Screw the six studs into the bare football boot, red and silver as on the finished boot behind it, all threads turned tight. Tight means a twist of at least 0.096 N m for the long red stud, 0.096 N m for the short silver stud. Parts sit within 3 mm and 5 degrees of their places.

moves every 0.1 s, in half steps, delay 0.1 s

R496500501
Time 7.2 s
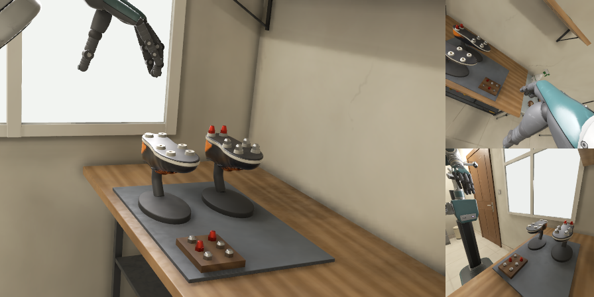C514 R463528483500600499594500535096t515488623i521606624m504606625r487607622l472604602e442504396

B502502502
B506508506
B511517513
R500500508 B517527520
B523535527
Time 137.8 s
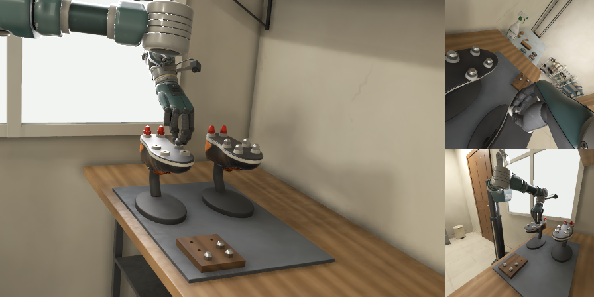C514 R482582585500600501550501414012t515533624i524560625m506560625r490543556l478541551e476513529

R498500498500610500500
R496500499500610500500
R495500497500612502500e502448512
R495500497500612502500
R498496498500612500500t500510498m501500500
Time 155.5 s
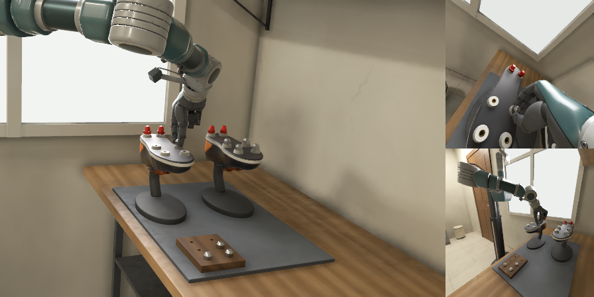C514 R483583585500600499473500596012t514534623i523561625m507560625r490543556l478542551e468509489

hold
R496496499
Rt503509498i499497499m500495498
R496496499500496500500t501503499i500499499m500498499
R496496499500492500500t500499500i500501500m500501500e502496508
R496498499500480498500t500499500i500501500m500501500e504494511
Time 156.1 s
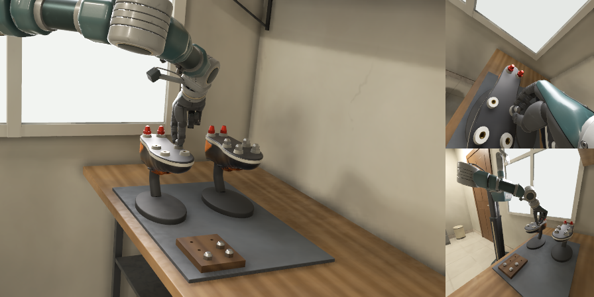C514 R482582585500600499474500597012t514533624i524561625m506559625r490543556l478542551e468509489

R496498501502466498500t500498500i500502500m500502500
R496498501500442500500t500497500i500502500m500502500
R498498500500420500500t500496500i500503500m500503500
R498500502500400500500t500498500i500502500m500503499
R496500501500390500500
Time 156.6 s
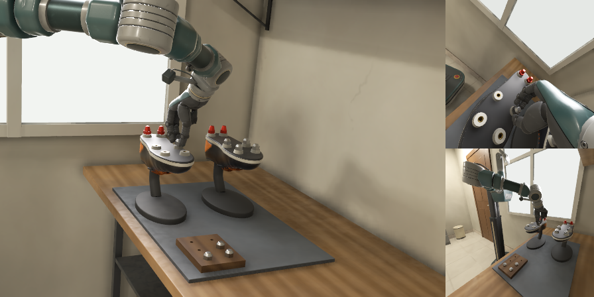C514 R482582585500600499438501578019t514529624i524564625m506563626r490543556l478542551e471509497

R496498501500386500500
R498498500500386500500t501499500i500501500m500502500r500500503l500500503e516500603
R498498498500386498500r500499504l500499504
R498498500500384498500i500501501r500498507l501497506
R498498498498384498500t500499501l501498503
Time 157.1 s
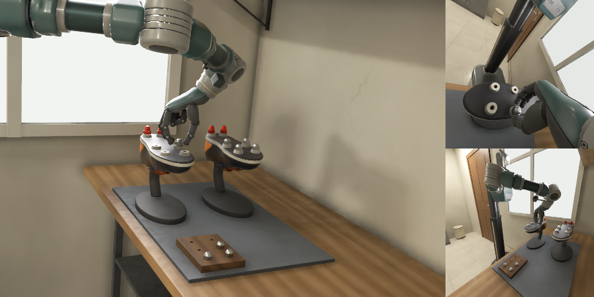C514 R482582585500600501401500489023t515528624i524566625m506566625r490542559l478542553e476511521

R498498498498384498500r500500503e495484568
R500498500499386496500r500500502l500500502
R500498500499386496500r500500502
R498498498500384498500
R498498500500384498500l501500501
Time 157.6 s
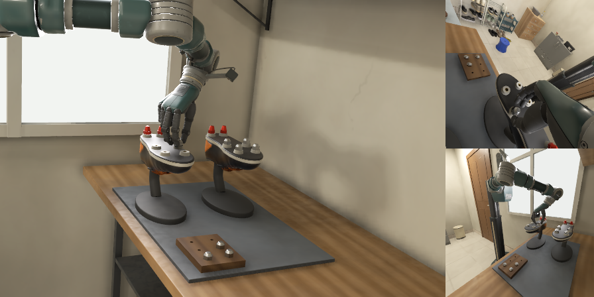C514 R482582585500600501459501409025t515527625i524567626m506567625r490541565l478540558e475507536

R498498500500386498500r500499501
R498498500500386498500e500472480
R496500499498386500500l500499501
R496498501498386500500
R498498500500386500500
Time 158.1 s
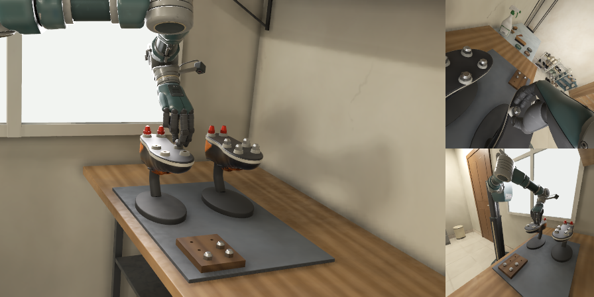C514 R482582585499600500559500419025t515527625i524567626m506567625r490540566l479539559e475501532

R496498501502386500500
R496498499500386500500e494512397
R496498499500386500500e487530380
R498500500502386500500
R498500498502388500500
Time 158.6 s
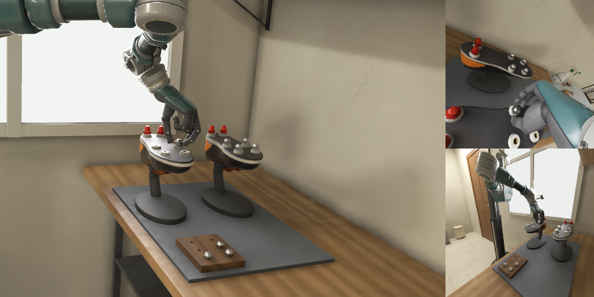C514 R482582585499600499600501509025t515527625i524567626m506567625r490540566l478539560e474501508

R498498500502400498500e469530404
R500496500504414499500
R502498500502438500500
R502498500502460500500
R500500500502480500500
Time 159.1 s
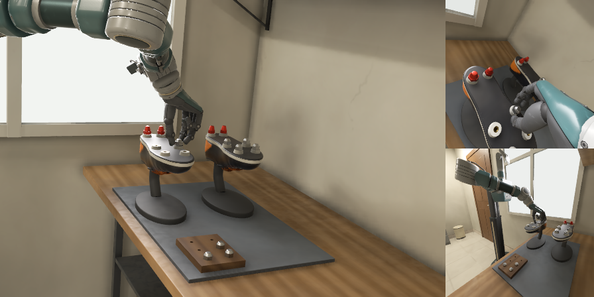C514 R482582585500600499560501580025t515527625i524567626m506567625r490540566l478539560e467506487

hold
R498498500500500502500
hold
R498498500500500500500
Rt500504500i500496500m501498501
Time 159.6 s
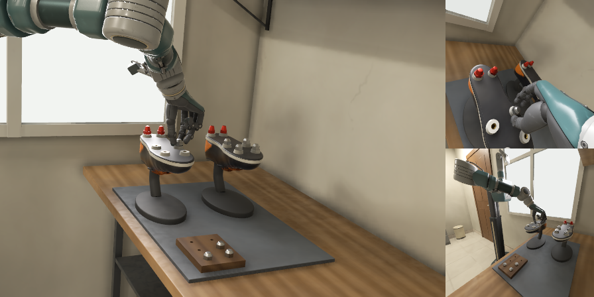C514 R482582585500600500552500585025t515527625i524567626m506567625r490540566l478539560e467507486

Rt500507500i500494500m501496501
Ri500494499m500496500
R496500501500502500500t500506500i500493500m500494500
Rt500501500i500499500m500494500
R496500501500504500500m500495500
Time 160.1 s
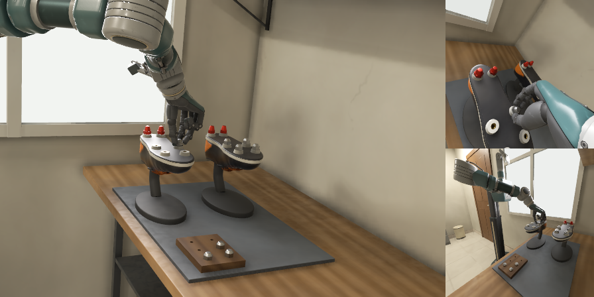C514 R482582585500600500553500585014t514532625i524561626m506562625r490540566l478539560e467507486

R496500501500510500500t501507498i499496499m500499499
R496500499498520500500t502512497i499493498m500497498r500501498l501501498
R496500499500532500500t502514496i499492498m500496497r500500497
R496500501500552500500t502512497i499493498r500500497l501500497
R496500501500572500500i498493498m499495498r500500497l501500497
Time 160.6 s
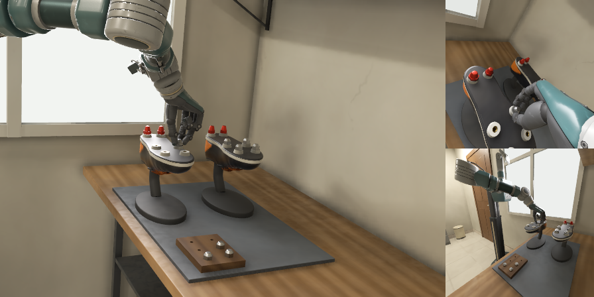C514 R482582585500600500564501577012t514534625i525560626m507561626r490540564l479540558e468507488

R496500503498590500500t503513496i498492497m499494498r500500497
R498500502498602500500t504514495i498491497r500500497l500500498
R498500500498606498500t504515495r500500497l500500498e526500605
R498500500500608498500l500500498
R498500500500608500500r500501497l500501498
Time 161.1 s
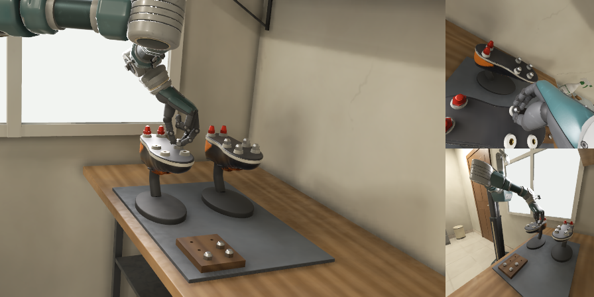C514 R482582585499600500600501507011t514534625i525560626m506560625r490540560l479539554e474507506

R498500500500608500500e507510588
R498500500498608500500e502498583
R498500498498608502500r500501499l500501499e497480580
R500500498498608502500e494470566
R500500498500610500500e494480552
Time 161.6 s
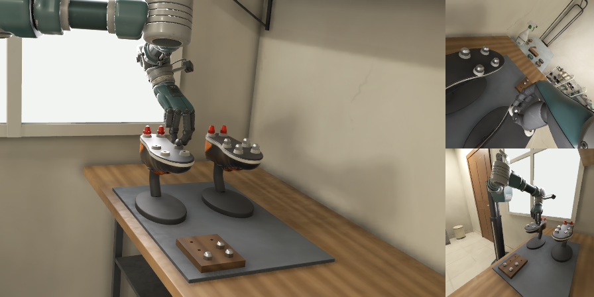C514 R482582585500600501562501422011t514534625i525560626m506559625r490541557l478541552e476507529

R498500498500610500500r499501499l500501499e495494536
R499498496500608502500e498504521
R497498496500608502500
R497500496500608500500
R497500496500608500500e502516477
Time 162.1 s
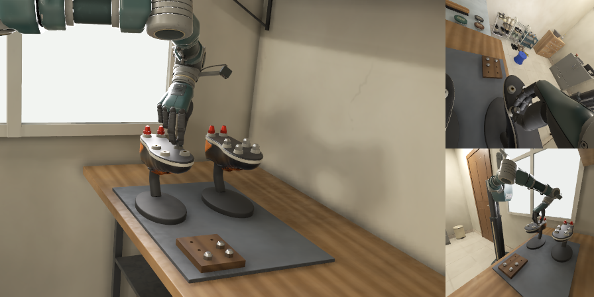C514 R482582585500600500471500404011t514533625i525559626m506559625r490542556l478542551e475505537

R497498496502608500500
R497498496502610502500
R497500496502610502500
R497500496502608502500
R495498497502608500500
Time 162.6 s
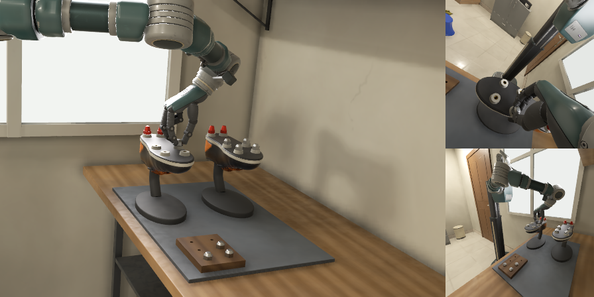C514 R482582585500600500404500470011t513533625i525559626m506559625r490542556l478542551e476509526

R496498499502610500500t506516495r500501499
R498498498502610500500
R498498498502608500500
R498498498502606500500
R496498499504594499500e475488423
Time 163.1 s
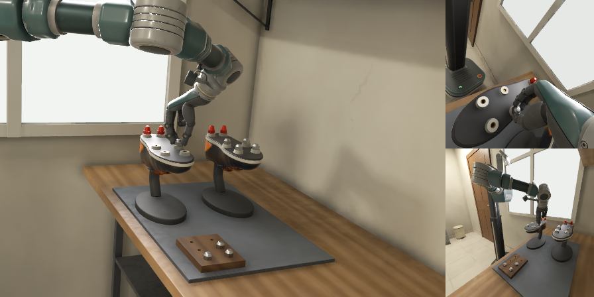C514 R482582585501600499422501562011t513533625i525559626m506559625r490543556l478542551e473510503

R496498499504578499500
R496498499502556500500
R496498501502536500500
R496498501502518500500
hold
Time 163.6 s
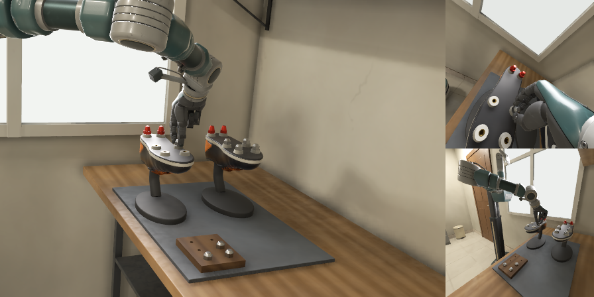C514 R482582585500600499472501596011t514534624i525560626m506559625r490543556l478542551e469508490

hold
R496498501502498498500t504512497i498493498m500496498
R496498499502492498500t501504499i499498499m500499499
R496498499500480498500t500499500i500501500m500501500
R496498501500468500500t500499500i500501500m500501500
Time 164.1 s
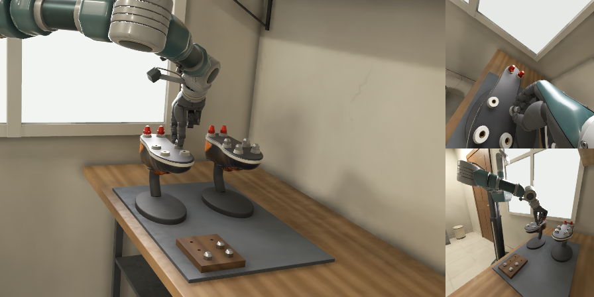C514 R482582585500600500471500596012t514533625i524561626m506560625r490543556l478542551e468508489

R496498501500446500500t500498500i500501500m500502500
R498500500500424500500t500498500i500502500m500503500
R498500500500408500500t500495500i500506500m500506500r500499501l500499501
R496500501500398500500t501495500m500507500r500499502l500500503
R496498501500394498500m500504500r500499505l500499504
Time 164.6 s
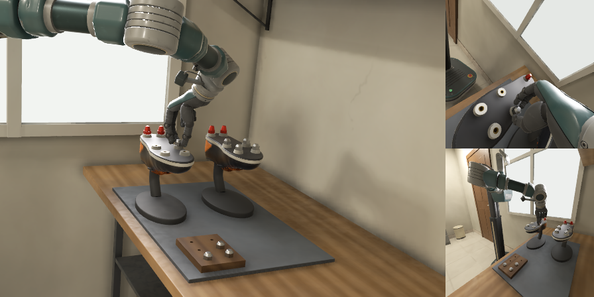C514 R482582585500600500421500561022t513529625i525565626m506565625r490542556l478542551e473510500

R496498501500392498500i499501499m500501500r500499504l501498506e515500599
R498498500500392498500t501500500r500499506
R498500498500392498500r500499505l501499502
R498500498498392498500r500499504l500500502
R498500498498392498500r500500502e498492572
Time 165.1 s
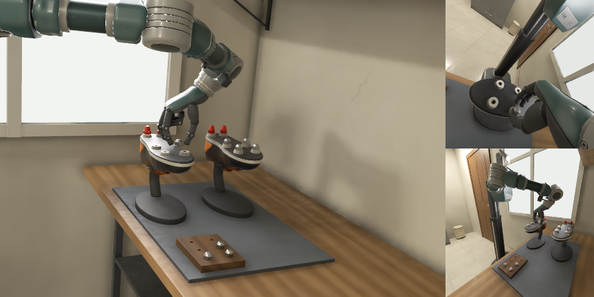C514 R482582585500600501405500469026t515526625i524567625m506568625r490540564l478540558e476510523

R498498500498392498500r500500501
R498500498500392498500r500500501
R498500498500392498500l501499501
R500498500500394498500e497480515
R500498500500394498500
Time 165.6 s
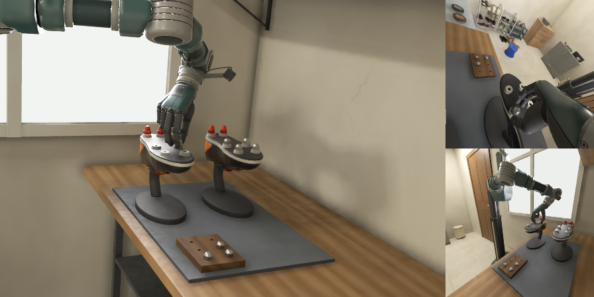C514 R482583585499600501472500404026t515526625i524567625m506568625r490540566l478539560e475507536

R498498500500392498500
R496498501500392498500e500474480
R496500501500394500500
R496500501500394500500
R498498500500394500500
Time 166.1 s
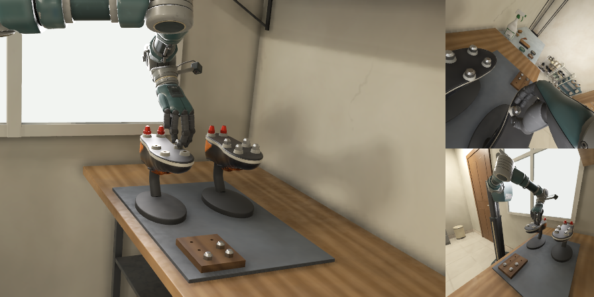C514 R482583585499600500564501423026t515526625i524567625m506568625r490540566l479539560e475501532

R496500499500394500500
R496500499500394498500e497508411
R496498501500392498500e493524389
R498498500500392500500
R498500498502394500500e475530379
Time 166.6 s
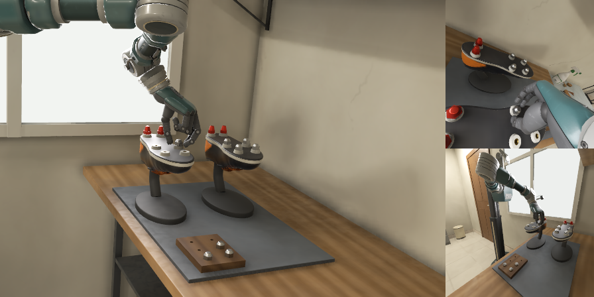C514 R482583585499600499600501509026t515526625i524567625m506568625r490540566l479539560e475501512

R498500498502396500500
R500498498502406500500e469524414
R500496502502420500500e475520435
R500498502502442500500
R500498500502462500500
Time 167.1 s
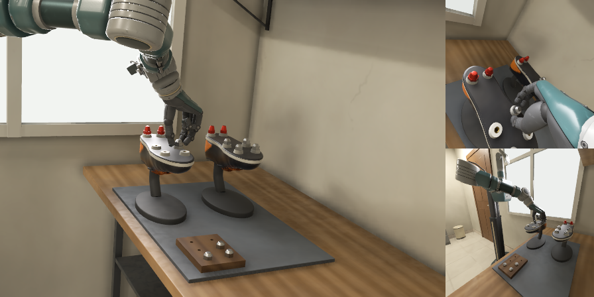C514 R482583585500600499560501580026t515526625i524567625m506568625r490540566l479539560e468507488

R500498500502480500500
hold
hold
hold
R498500498500502500500t500506500i500496500m501495500
R498500498500504500500
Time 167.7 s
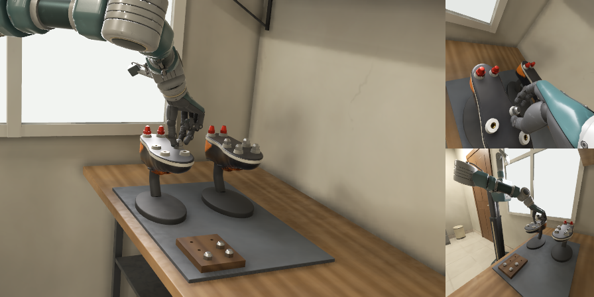C514 R482583585500600500549500587026t515526625i524567625m506568625r490540566l479539560e467507486

R498500498t500506500i500496500m500495500
R498500500500504500500t500506500i500496500m500495500
Rt500505499i500496500m500495500
R498498500500502500500t500500499i500501500m500495500
R496498501500506500500t500505498i500499499m500499499
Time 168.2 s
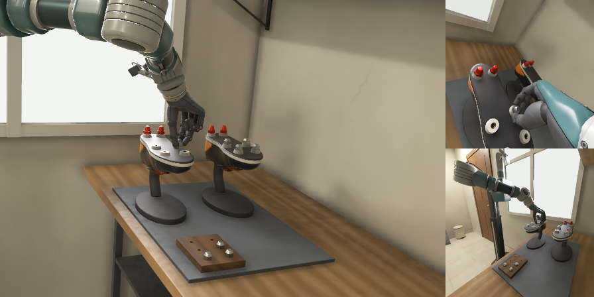C514 R483583585500600500552500586014t515533625i524562625m507561626r490540566l479539560e467508486

R496500501500514500500t501510497i499497499m500497498r500500498l500500499
R496500501500528500500t501515496i499494499m499495497r500500497l501500497
R496498501498542500500t502515496i499494499m499493497
R496500501498562500500r500500497l501501497
R496500501500580500500r500500497l501500497
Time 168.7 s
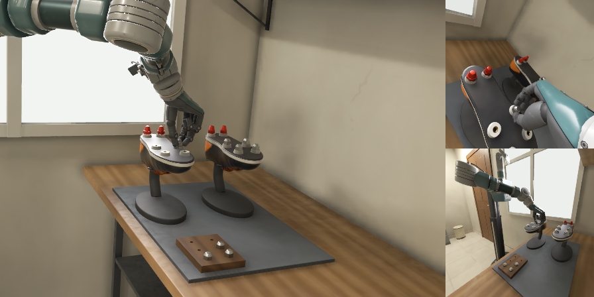C514 R483583585499600500567501574011t514535624i524562625m506560625r490540564l479539557e468508488

R496500501500596500500i499494498e527498578
R498500500498606500500t504513496r500500497l500500498
R498500500498612500500
R498500500498614500500r500501497l500500498
R498500500498614500500e510510604
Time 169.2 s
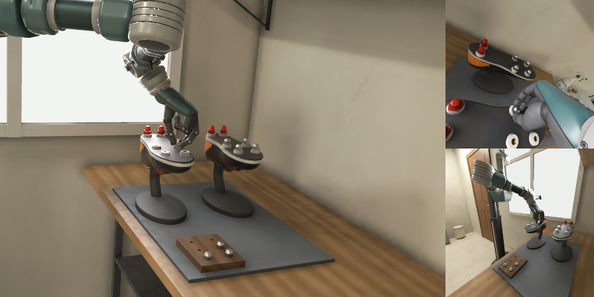C514 R482583585499600501600501498011t514534624i524561625m506559625r490540560l479539554e474509508

R498500500498612500500r500501498l500501498
R496502499498612500500
R496502499498612500500
R498500498498614502500t504514496r499501499l500501499
R498500498498614502500
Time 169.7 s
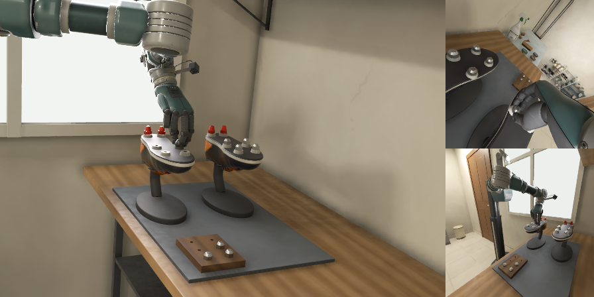C514 R482583585500600501552500414011t514534624i524561625m506559625r490541557l479540552e476513529

R498500498500612502500
R498500498500610500500r500502499l500501500
R498500498500598500500e501446516
R498500498500582502500
R498498498502560500500
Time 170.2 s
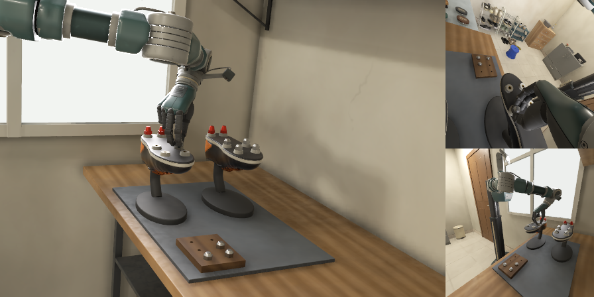C514 R482583585500600500459500409011t514534625i524561625m506559625r490543556l478542551e475515535

R497500496502538502500i498493498
R498500498500518500500
R496500499500508500500
hold
hold
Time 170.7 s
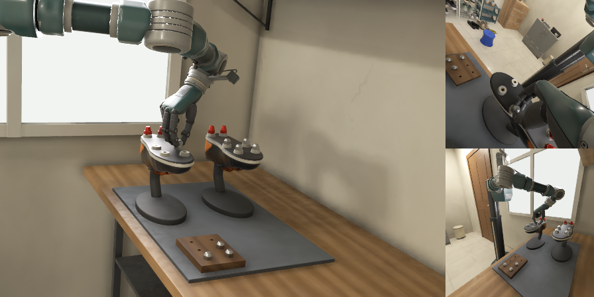C514 R482583585500600500432500426010t515535625i523562625m506559625r490543556l478542551e476512533

R498500498500504500500t504516495i499491497
R498500500500512500500t505525490i498486495m500490495r500500501
R498500500500530500500t505528488i498485494m500489494
R498500500502546500500i497484494m500488494
R498500498502562500500r500500499
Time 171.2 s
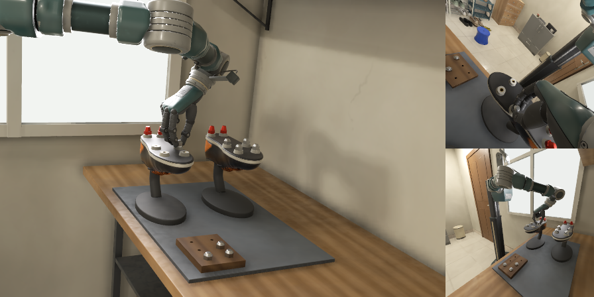C514 R482583585500600500425500434009t515536624i524561625m506559625r490543556l478542551e476512532

R498500500500570500500m499487494e502482467
R498500500500574500500
R496500501500576498500
R496500501502572498500t509528488m499485492
R496498501502564500500
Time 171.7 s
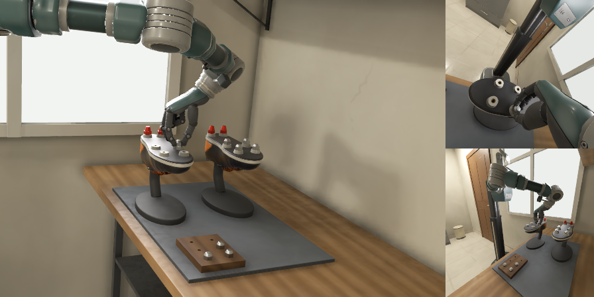C514 R482583585500600500401500489009t512536624i524560625m506559625r490543556l478542551e476511522

R496498501502556500500
R496498501500552500500t512528488m499486493
R498498500500544500500
R498498500502538500500
R498498500502534498500t516528488
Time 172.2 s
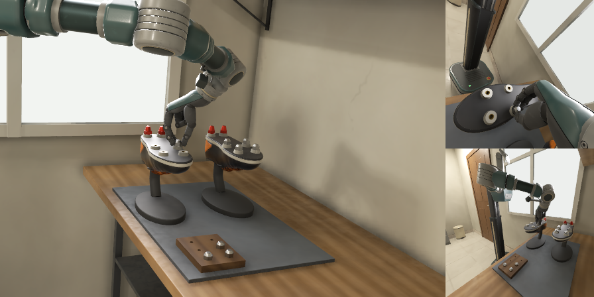C514 R482583585500600500408500538008t509536624i524559625m505559625r490543556l478542551e475511510

R498498500500530498500
R498498500500524500500
R498498500500520500500t518528488
R496498501
Rt519527488i496485494
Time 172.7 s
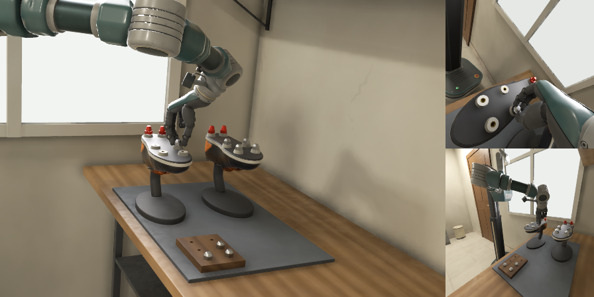C514 R483583585500600500419500559007t508537623i525559625m505558625r490543556l478542551e473511503

Re502494500
hold
Rt520527487i496484493
hold
Rt515524490i496486494m500489494
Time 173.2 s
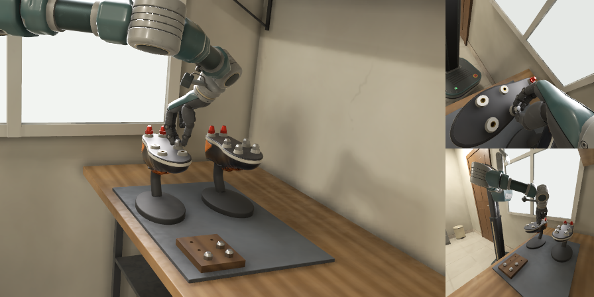C514 R483583585500600500420500560007t509537623i525559625m505558625r490543556l478542551e473510503

Rt507510497i498494498m500496498
Rt500499500i499500500m500501500
Rt500498500i500501500m500502500
Rt500498500i500502500m500503500
Rt501498500i500502500m500503500
Rt502495500i499504499m500505500r500500501
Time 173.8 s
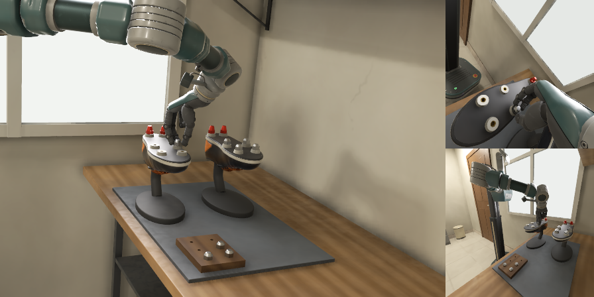C514 R482583585500600500420500560011t507535623i526562625m504560625r490543556l478542551e473510503

Rt505490501i500508500m501507501r500499502l500500503
Rt506492501i498508500m501505501r500498506l501498505
Rt504496501i499503501r500499504l501497504
Rt503499500i499498500m501501500r500497504l501498504
Rr500498504l500500503
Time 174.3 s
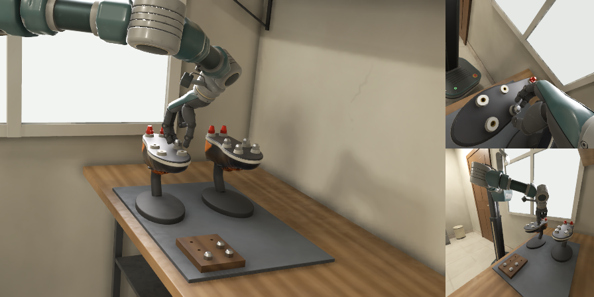C514 R482583585500600500420500561028t513526624i524571625m505567626r490541561l478540555e473510503

Ri500498500
Rl500500502
Rr500501501
Rt500498500i500502500m500502500r500501501
R498490500r500501501
R498476498
